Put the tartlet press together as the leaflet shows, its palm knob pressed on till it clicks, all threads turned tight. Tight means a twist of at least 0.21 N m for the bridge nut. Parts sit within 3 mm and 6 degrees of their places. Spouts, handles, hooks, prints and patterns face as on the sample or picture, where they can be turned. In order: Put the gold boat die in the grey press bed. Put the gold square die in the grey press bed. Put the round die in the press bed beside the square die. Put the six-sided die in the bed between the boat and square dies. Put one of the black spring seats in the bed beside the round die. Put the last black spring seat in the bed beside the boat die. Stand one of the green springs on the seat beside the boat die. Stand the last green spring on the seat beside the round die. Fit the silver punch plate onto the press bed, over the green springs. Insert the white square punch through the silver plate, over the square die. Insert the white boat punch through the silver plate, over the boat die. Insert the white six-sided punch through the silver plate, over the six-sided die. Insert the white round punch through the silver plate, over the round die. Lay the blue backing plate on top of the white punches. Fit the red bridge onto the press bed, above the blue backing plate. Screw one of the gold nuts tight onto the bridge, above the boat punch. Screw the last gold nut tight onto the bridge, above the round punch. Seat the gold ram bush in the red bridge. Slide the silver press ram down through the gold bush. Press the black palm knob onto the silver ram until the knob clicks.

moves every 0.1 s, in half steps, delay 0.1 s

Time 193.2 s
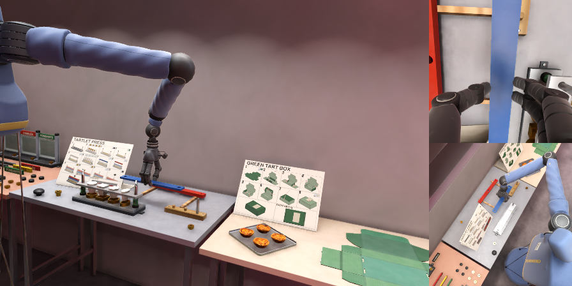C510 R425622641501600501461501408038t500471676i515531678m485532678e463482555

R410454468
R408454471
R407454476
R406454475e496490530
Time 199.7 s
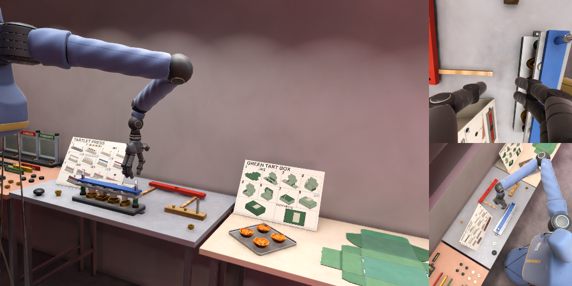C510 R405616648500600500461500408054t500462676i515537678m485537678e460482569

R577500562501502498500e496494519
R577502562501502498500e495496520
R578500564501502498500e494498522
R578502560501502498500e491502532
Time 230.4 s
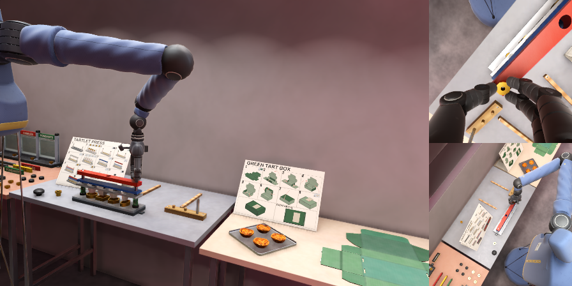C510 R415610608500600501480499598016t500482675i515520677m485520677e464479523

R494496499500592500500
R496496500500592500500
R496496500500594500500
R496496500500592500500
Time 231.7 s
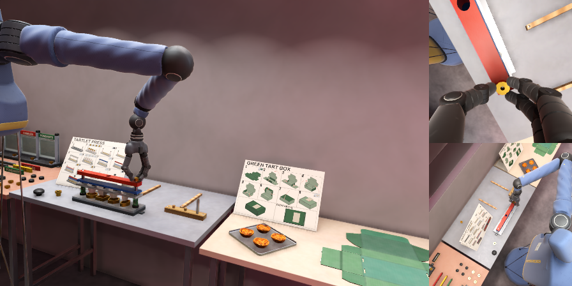C510 R414610609500600501576500564018t500480676i515521677m485520678e464480524

R498496496500472500500m500504500
R499496497500446500500t500498500i500503500m500502500
R499496497500420500500t500497500i500501500m500501500
R499496497498408499500t500496500m500501500
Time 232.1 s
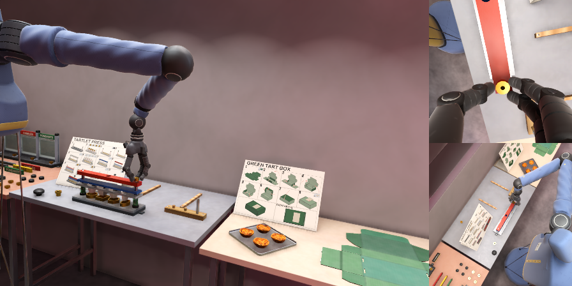C510 R414610608500600501559499581024t500478676i515524677m485524678e464480523

R501496498498408499500e503494499
R500496500500408500500m500501500
R500496500500408500500t500499500
R501498498500406500500m500501500
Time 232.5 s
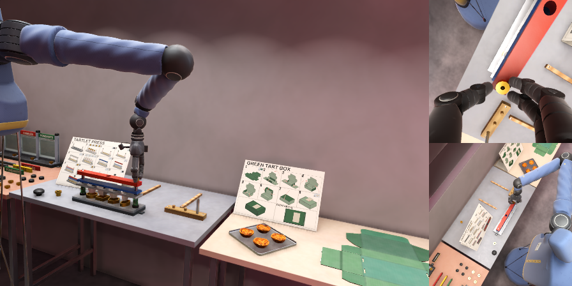C510 R415609608500600500484500599029t500474676i515525677m485525678e464479523

R503496499500406500500t500499500
R500496500500408500500
R499498502500408500500i500501501
R499498502500408500500
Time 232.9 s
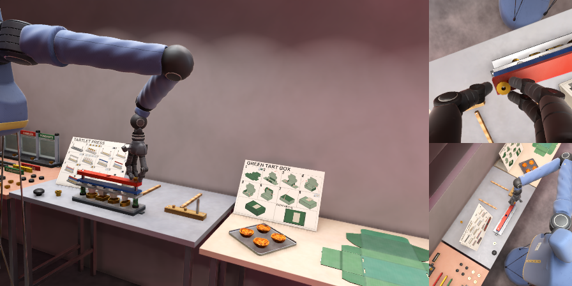C510 R416609608500600500423500564030t500473676i515525677m485525678e464479523

R499496502501408498500
R498496503501408498500e503494499
R496496502500406500500
R496496502500408500500
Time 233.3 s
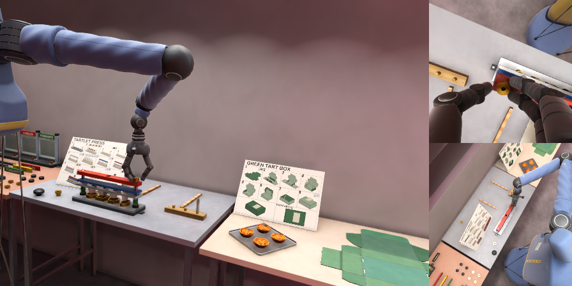C510 R416609609500600500400500507031t500473676i515526678m485525678e464479524

R497498501500408500500
R496498502500406500500
R495498501500408500500
R495496501500408500500
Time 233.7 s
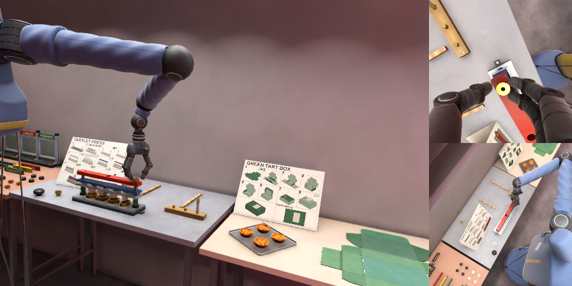C510 R416610610500600500426500433031t500473676i515526678m485526678e464479524

R495496501500408500500
R494498499500408500500e502496501
R494498499501406498500
R493496500501406498500
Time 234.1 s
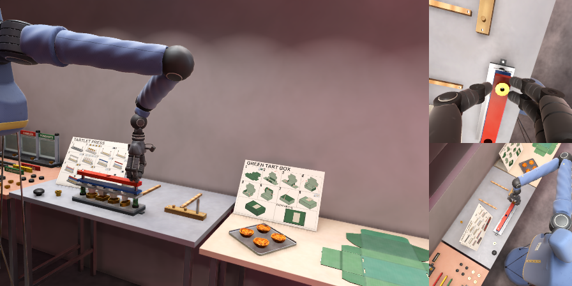C510 R415610610500600500486500401031t500473676i515526678m485526678e464479525

R492496498500408500500
R494496499500408500500
R495498497500408500500
R495498497500408500500
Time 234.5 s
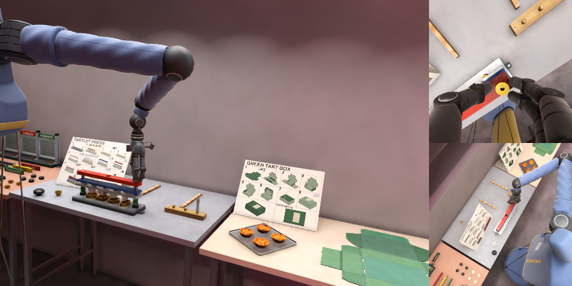C510 R414609610501600501555500416031t500473676i515526678m485526678e464480526

R494496494500408500500
R494496494500406500500e501494494
R496496495500406500500e499494497
R498496496500408500500
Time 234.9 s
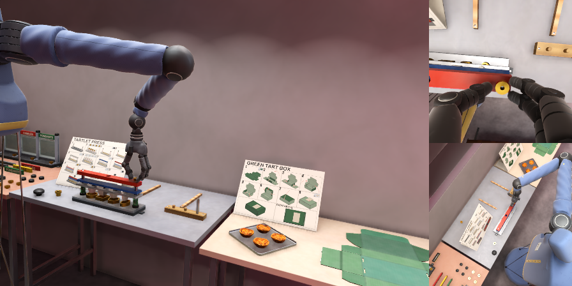C510 R414610610500600501593500464031t500473676i515526678m485526678e464479525

R497498494500410500500
R498498496500440500500
R499496497500478500500
R498496499500496500500
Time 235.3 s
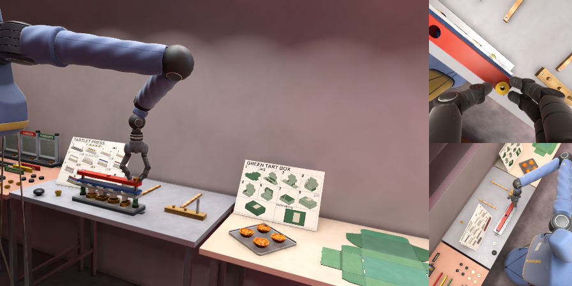C510 R414609609500600501597500525031t500473676i515526678m485526678e464479525

hold
R497498498t500502500i500497500m500498500
R497498498500502500500t500504500i500494500m500496500
R497496498500504500500t500504500m500496500
R498496499500508500500t500504500i500494499m500496500
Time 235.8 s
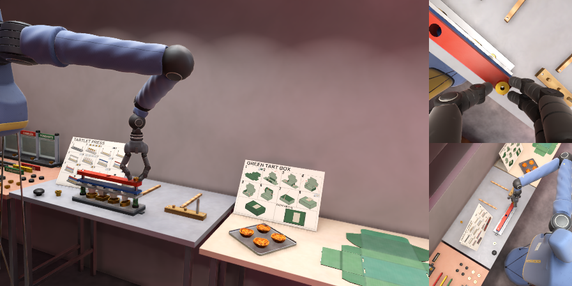C510 R414610609500600501597500526029t500474676i515525678m485525678e464479525

R498498499500514500500t500504500i500494499m500496500
R497498501500540500500t500504500i500500499m500496500
R496496502500574500500t500504500i500501500m500495500
R496496502500590500500t500502499i500498499m500498499
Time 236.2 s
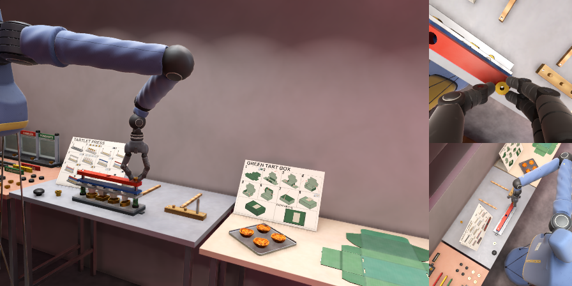C510 R414610609500600501600500509019t500479676i515519678m485520678e464479525

R497498501500594500500t500506497i500493498m500495498
R499498502500596500500t500511495i500489496m500491496
R499496502498596499500t500512495i500489496m500490496e501496505
R499496502499594497500i500490497
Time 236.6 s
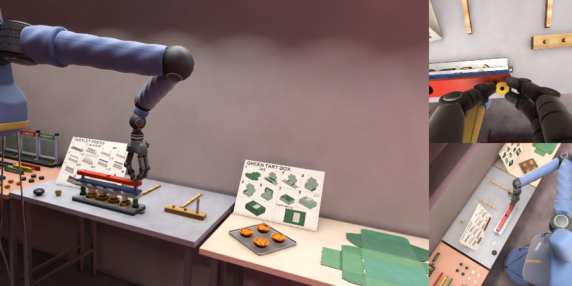C510 R414610610500600501582501442016t500481676i515519677m485519678e464480525

R499496502501594498500
R502496501500594500500
R502496501500594500500
R500496500501594498500
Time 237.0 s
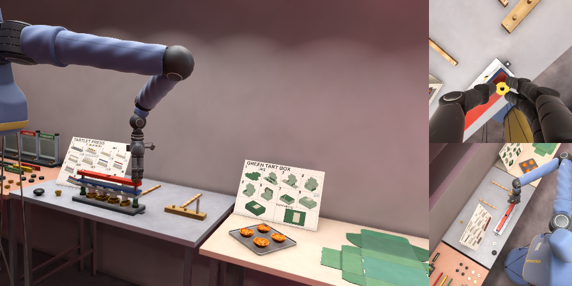C510 R415610610500600500523500403015t500481675i515518677m485519677e464480526

R501496498501594498500
R501496498500594500500
R501496498500594500500
R502496497500594500500e501494491
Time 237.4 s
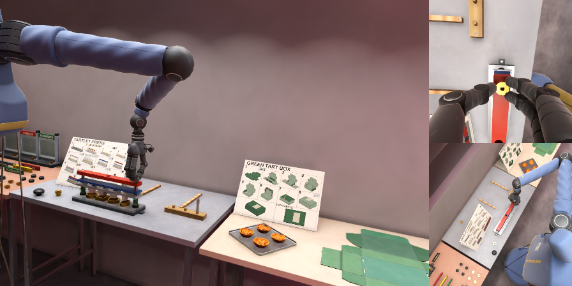C510 R415610610500600500453500412015t500481675i515518677m485519677e464480525

R502496497501596498500
R500496496501596498500
R500496496500594500500
R500496496500594500500
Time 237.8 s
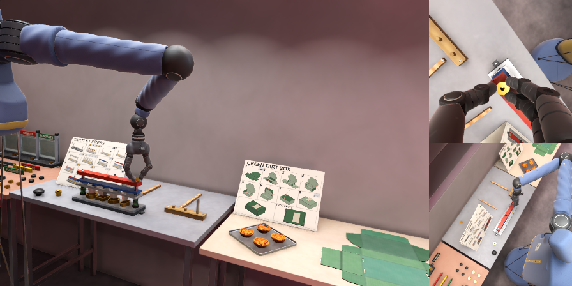C510 R416610610500600500410500457015t500482675i515518678m485519677e464479525

R499496495500594500500
R499496495501594498500
R499496495501594498500
R496496495500594500500
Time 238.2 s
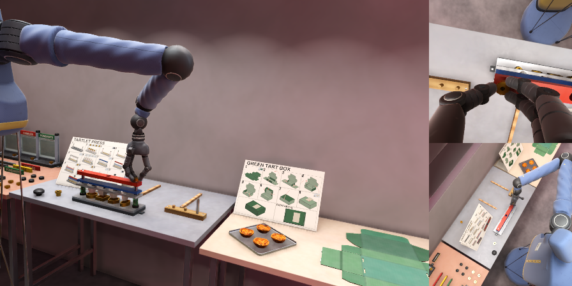C510 R416610609500600500407500536015t500482675i515518678m485519677e464480524

R496496495500596500500
R496496495500596500500
R496496495500594500500e502494497
R495496497500594500500
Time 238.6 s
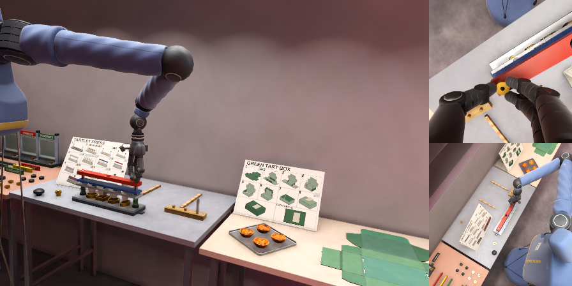C510 R415610608500600500454500589015t500482675i515518678m485519677e464480523

R495496497500602500500
R495496497500598500500
R494496499500592500500
R494496499498592499500
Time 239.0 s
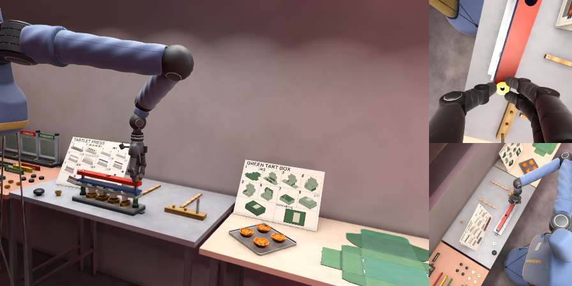C510 R414610608500600501515499599015t500482675i515518678m485519677e464479523

R496496500498594499500
R496496500501572498500
R497496498501534498500
Rt500508497i500491497m500492497
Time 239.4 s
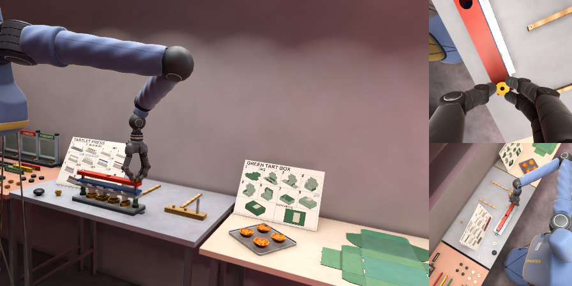C510 R414610609500600500577499563015t500482675i515518678m485519677e464480524

Rt500509497i500490497m500491497
Rt500510496
Rt500505498i500495498m500495498
R497496498500498500500t500501500i500501500m500501500
R497496498500496500500t500499500i500502500m500502500
R497496498500494500500t500497500i500503500m500503500
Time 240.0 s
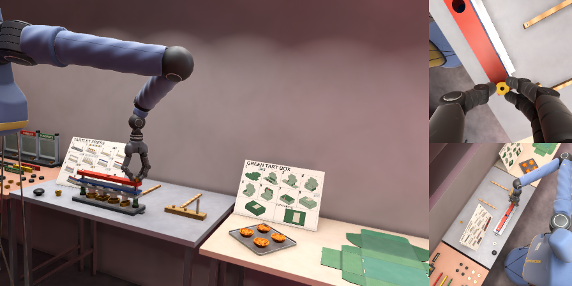C510 R414610609500600501580499560016t500481676i515518678m485519677e464480524

R498498496500488500500t500496500i500503500m500503500
R498498496500480500500t500496500i500504500m500504500
R499496497500460500500m500503500
R499496497500432500500m500501500e501494498
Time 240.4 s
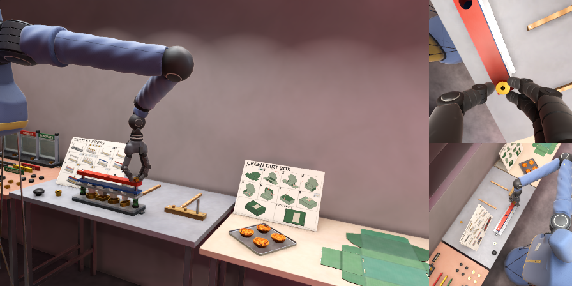C510 R414610608500600501574499568024t500477676i515523678m485523678e464480524

R499498497500412500500t500499500i500502500
R501496498500398500500t500498500i500501500m500501500
R502496497500402500500
R501496498500406500500
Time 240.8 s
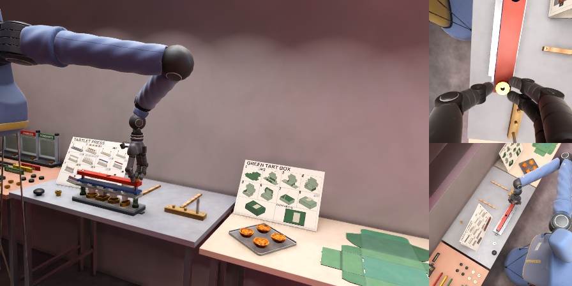C510 R414610608500600501531499595027t500475676i515525678m485524678e464479524

R501498498500406500500t500499500
R500498500500408500500
R502496501500408500500
R502496501501406498500
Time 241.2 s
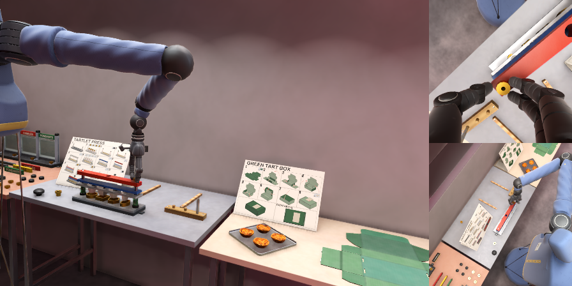C510 R415610608500600500453499588030t500474676i515525678m485525678e464480523

R499498502501406498500
R497498501500408500500e502494504
R499496502500408500500
R500496504500400500500
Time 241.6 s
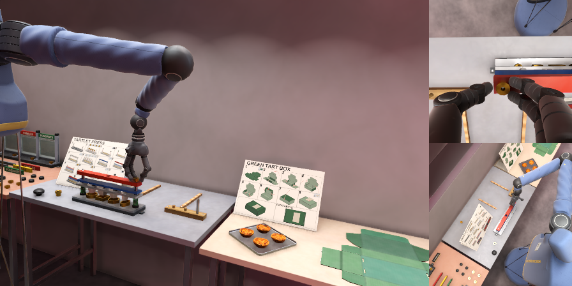C510 R416610609500600500408500539030t500473676i515525678m485525678e464479523

R496498502500402500500
R495496501500406500500
R495496501501408498500
R496496502501408498500
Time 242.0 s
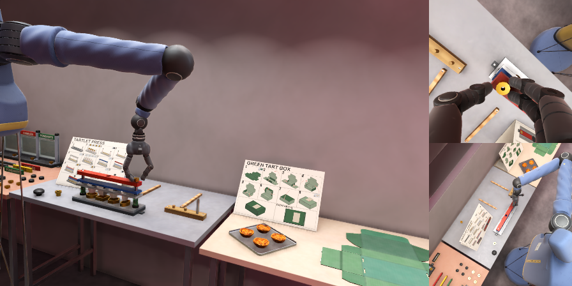C510 R416610610500600500406500465030t500473676i515525678m485525678e464479524

R496498500500406500500
R495498501500406500500
R495496501500408500500
R494496499500408500500
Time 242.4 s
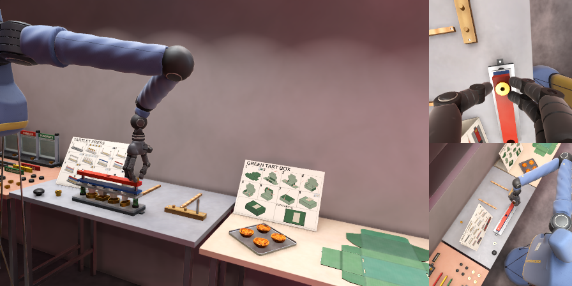C510 R415610610500600501452500412030t500473676i515525678m485525678e464480525

R494498499500406500500e503494499
R493498500500406500500
R493496500500406500500
R493498496500408500500
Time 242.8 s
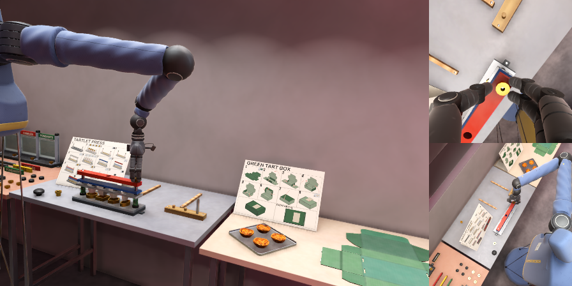C510 R415610611500600500521500402030t500473676i515525678m485525678e464479526

R493496496500408500500
R496496495500406500500
R496496495500406500500
R496498495500408500500
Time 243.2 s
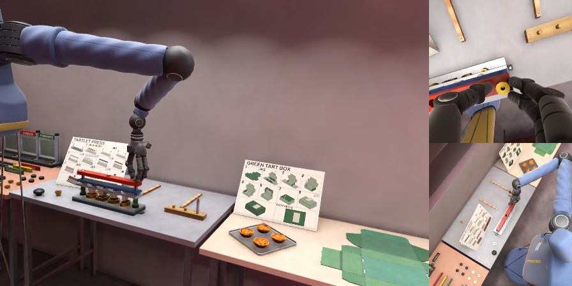C510 R414610610500600500580500440030t500473676i515525678m485525678e464480526

R496498495502408501500
R498496496502408501500e501492491
R498496496500422500500
R497496498500452500500
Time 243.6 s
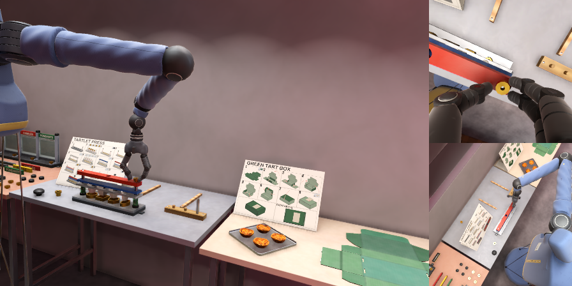C510 R414610609500600500600500504030t500473676i515525678m485525678e464479525

hold
hold
R499496497501502498500t500501500i500498500m500498500
R498496499501504498500t500504500i500495500m500496500
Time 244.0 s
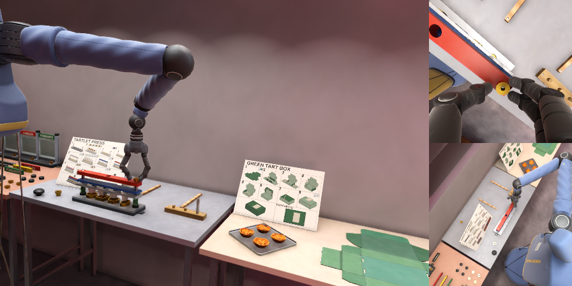C510 R413610609500600500597500525030t500473676i515525678m485525678e464479525

R497498498500510500500
R497498498500518500500t500504500i500495500m500496500
R497496501500548500500t500504500i500500501m500496500
R496496502500578500500t500504501i500501500m500501500
